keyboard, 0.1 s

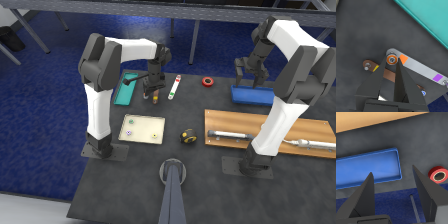R 358 512 451, -2 100 -2, -100 -2 10, 75. L -116 595 476, -9 99 -5, -32 2 95, 21. Camera 630, 0 85 52, 100 0 0

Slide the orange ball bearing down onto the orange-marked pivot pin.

L> f1 x10
